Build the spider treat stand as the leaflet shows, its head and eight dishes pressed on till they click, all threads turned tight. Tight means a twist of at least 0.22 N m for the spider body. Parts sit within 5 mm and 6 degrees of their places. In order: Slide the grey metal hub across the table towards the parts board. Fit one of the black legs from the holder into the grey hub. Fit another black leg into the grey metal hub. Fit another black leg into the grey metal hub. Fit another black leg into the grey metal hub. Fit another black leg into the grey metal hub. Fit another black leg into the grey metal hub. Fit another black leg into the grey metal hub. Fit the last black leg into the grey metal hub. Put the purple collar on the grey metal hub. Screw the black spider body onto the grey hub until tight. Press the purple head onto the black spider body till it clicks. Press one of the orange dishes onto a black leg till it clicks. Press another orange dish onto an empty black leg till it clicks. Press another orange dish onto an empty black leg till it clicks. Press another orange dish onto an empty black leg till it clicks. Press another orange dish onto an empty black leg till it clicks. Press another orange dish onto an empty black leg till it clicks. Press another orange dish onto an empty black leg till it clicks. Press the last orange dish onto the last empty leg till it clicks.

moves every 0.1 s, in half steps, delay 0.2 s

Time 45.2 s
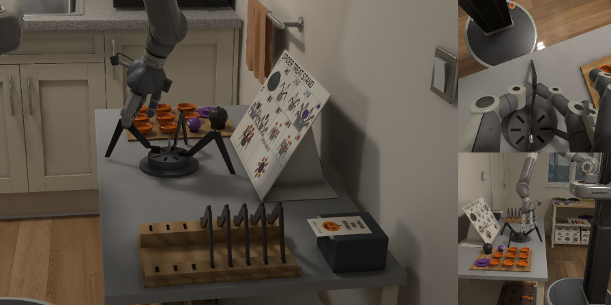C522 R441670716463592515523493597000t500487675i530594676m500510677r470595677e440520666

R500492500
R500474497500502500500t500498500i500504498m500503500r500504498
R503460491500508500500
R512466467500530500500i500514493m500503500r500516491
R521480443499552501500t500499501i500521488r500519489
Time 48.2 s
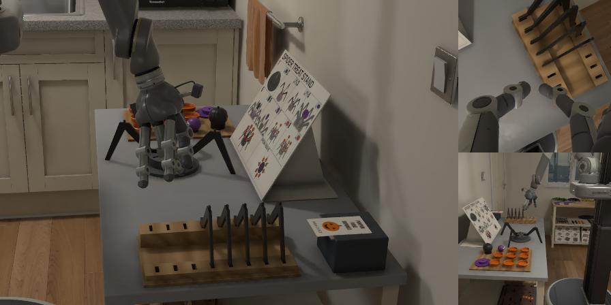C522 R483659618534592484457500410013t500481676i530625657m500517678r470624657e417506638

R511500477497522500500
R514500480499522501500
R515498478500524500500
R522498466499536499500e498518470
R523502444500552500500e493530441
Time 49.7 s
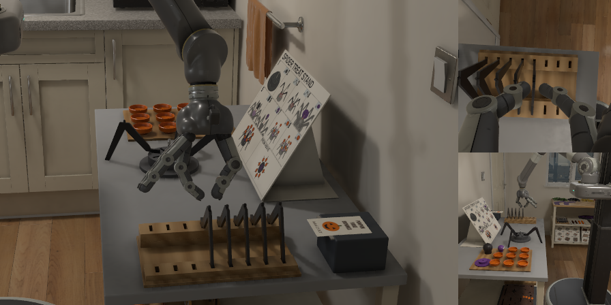C522 R495660592507592462402500481013t500481676i530625657m500517678r470624657e429522638

hold
R500504500
R500516500
R500526500
R500532500
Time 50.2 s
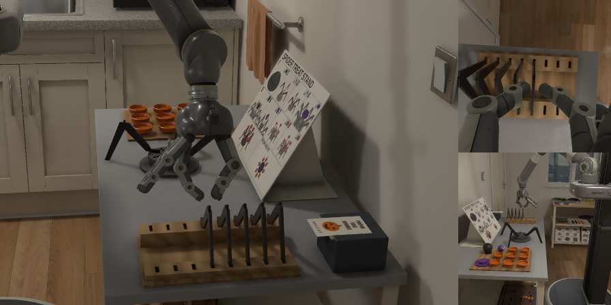C522 R495661592507592462402500481013t500481676i530625657m500517678r470624657e429522637

R500532500
R500524500
R500514500
R500504500499498499500
hold
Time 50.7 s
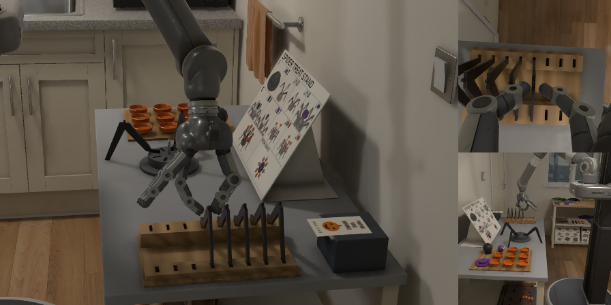C522 R495669592507592462402500481013t500481676i530625657m500517678r470624657e432528637

hold
hold
Rt500505500m500496500
R500500500
Rm500496500
Rt500505500m500496500
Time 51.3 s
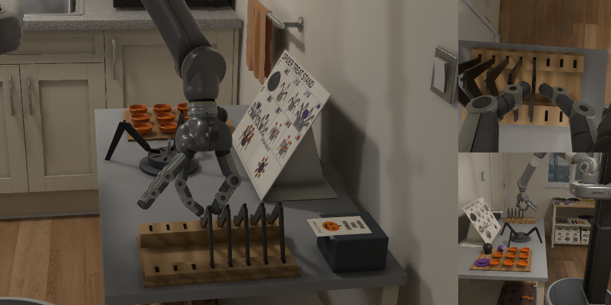C522 R495669592508592462402500480011t500482676i530625657m500517678r470624657e432527638

Rt500505500m500496500
Rt500503499m500494498
Rt500513493i500495504m500478489r500495504
Rt500522487i500493506m500464478r500493506
R500492500t500526485i500493506m500460474r500492506
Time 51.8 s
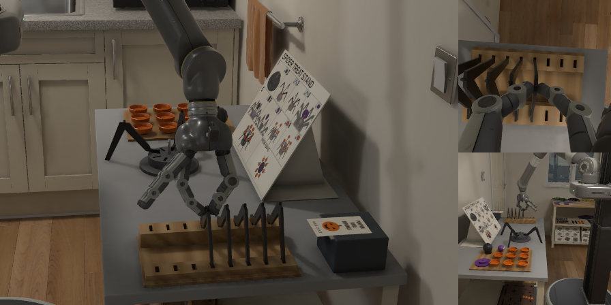C522 R496669592508592462402500480002t500487676i530625657m500513678r470624657e432527638

R500476500i500492506m500460475r500492506
R496456502500496500500i500492506r500492506
R486440506500486500500i500492506r500492505
R471440511500468500500i500492505r500492505
R454458517500444503500i500492505r500492505
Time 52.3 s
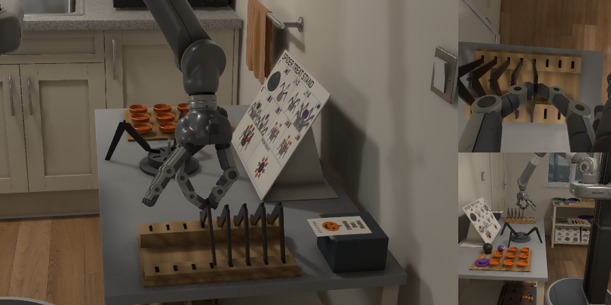C522 R495662592509592462402500478000t500489675i530613666m500511677r470612667e428520638

R442478522500426503500i500492504r500492505
R441488527501422501500i500492504r500492505
R444492530501422501500
R450494529500422500500i500493503r500496502
R453498529501422499500e464478491
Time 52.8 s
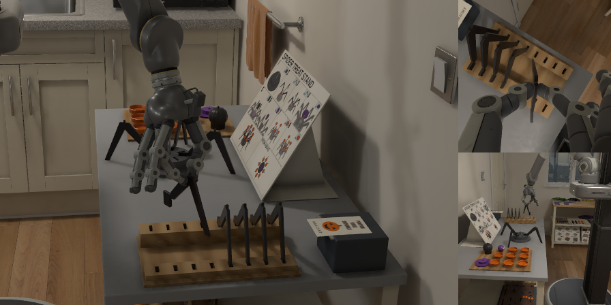C522 R482653598528592472432499427000t500489675i530601673m500511677r470600674e413505635

R454500531503422500500e474484495
R455502532501422501500e480490492
R457502533501422501500r500498500e486496489
R463502533500422500500e490502487
R467504532500422500500
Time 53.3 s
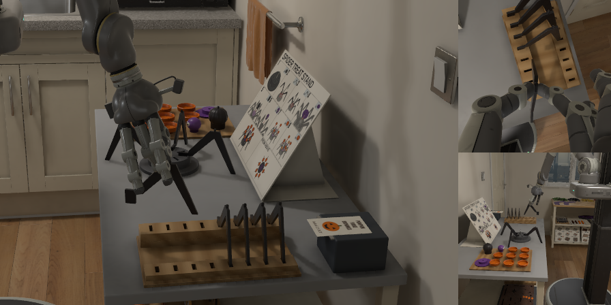C522 R471652606539592495492498400000t500489675i530595676m500511677r470597676e406501633

R470504532501422501500
R474504533501422501500
R475504534500422500500
R478502534500422500500
R481502534501422501500
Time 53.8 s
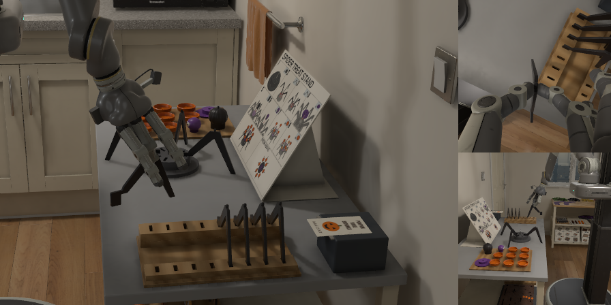C522 R462653616532592522562497422000t500489674i530595676m500511677r470595676e404502630

R485504539501422501500
R488506541500422500500
R488504541500422500500
R491504533500436500500
R498502517500468500500
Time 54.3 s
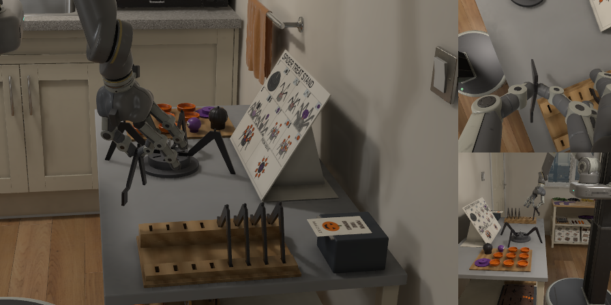C522 R456653627509592538599497484000t500489674i530595676m500511677r470595676e408505630

hold
R501500499501500501500
hold
hold
R498502520500468500500
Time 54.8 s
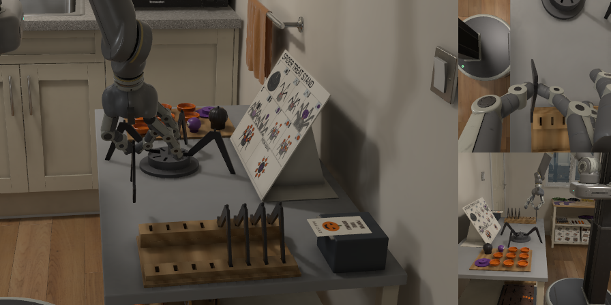C522 R454654631498592539599497514000t500489674i530595676m500511677r470595676e411507631

R492502540499434499500
R494504550499422499500
R495504551500420500500
R497506550501420501500
R497506550500422500500
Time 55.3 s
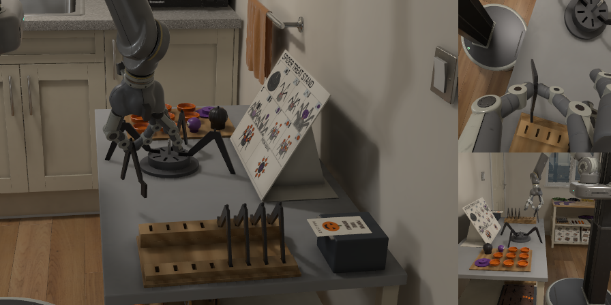C522 R453654638484592535586496550000t500489674i530595676m500511677r470595676e415507635

R500504552500422500500
R501504554500422500500
R503506555499422501500
R505506555499424501500
R507504556500424500500
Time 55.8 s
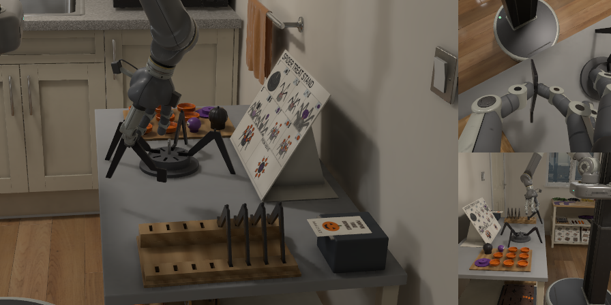C522 R452656652463592513521495598000t500489674i530595676m500511677r470595676e426509650

R507506556500422500500
R508506558500422500500
R513506559500422500500
R514506558500422500500
R515508559500424500500
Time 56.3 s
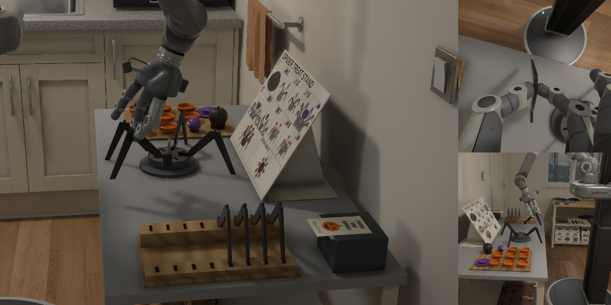C522 R454658667464592484449494586000t500489674i530595676m500511677r470595676e432509667

R517510558500430500500
R518510553500436500500
R518510542500448500500
R512510531500462500500
R505508515500480500500
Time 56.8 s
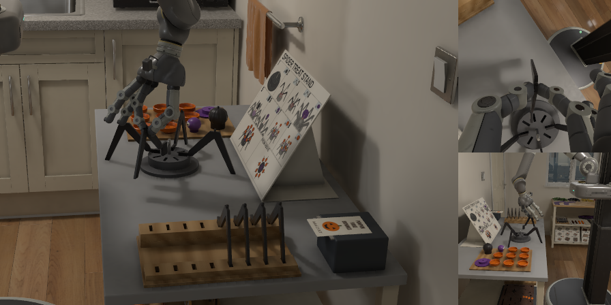C522 R459660681479592466408494540000t500489674i530595676m500511677r470595676e434509680

R502502504
R500500500501500499500
hold
hold
R508506497501500501500
